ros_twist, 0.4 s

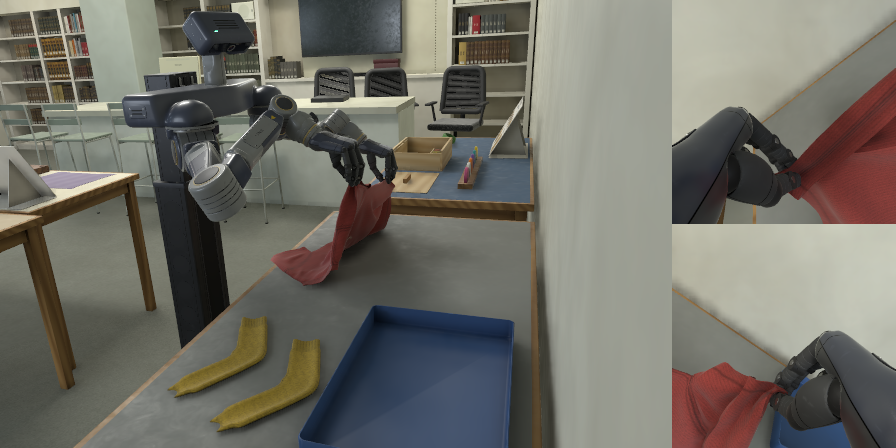R 476 -146 287, 31 0 -95, 95 -1 31, 0, tips 15 39 124, 21 50 125, 7 50 126, -12 47 122, -28 49 109. L 462 224 192, 24 0 -97, -97 0 -24, 2, tips 16 -35 125, 22 -51 126, 8 -52 127, -13 -47 121, -27 -49 109. Base. Camera 856 -1324 599, -33 89 -32, 94 33 -5

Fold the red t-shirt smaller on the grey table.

right_twist: {linear: {x: 0.000, y: 0.000, z: 0.000}, angular: {x: 0.00, y: 0.00, z: 0.00}}
right_gripper: {position: 0.000}
right_thumb: {thumb_x: 0.000, thumb_y: 0.000, thumb_z: 0.000}
right_index: {index_x: 0.000, index_y: 0.000, index_z: 0.000}
right_middle: {middle_x: 0.000, middle_y: 0.000, middle_z: 0.000}
right_ring: {ring_x: 0.000, ring_y: 0.000, ring_z: 0.000}
right_little: {little_x: 0.000, little_y: 0.000, little_z: 0.000}
left_twist: {linear: {x: 0.000, y: -0.001, z: 0.000}, angular: {x: 0.00, y: 0.00, z: 0.00}}
left_gripper: {position: 0.000}
left_thumb: {thumb_x: 0.000, thumb_y: 0.000, thumb_z: 0.000}
left_index: {index_x: 0.000, index_y: 0.000, index_z: 0.000}
left_middle: {middle_x: 0.000, middle_y: 0.000, middle_z: 0.000}
left_ring: {ring_x: 0.000, ring_y: 0.000, ring_z: 0.000}
left_little: {little_x: 0.000, little_y: 0.000, little_z: 0.000}
cmd_vel: {linear: {x: 0.176, y: 0.004}, angular: {z: -0.008}}
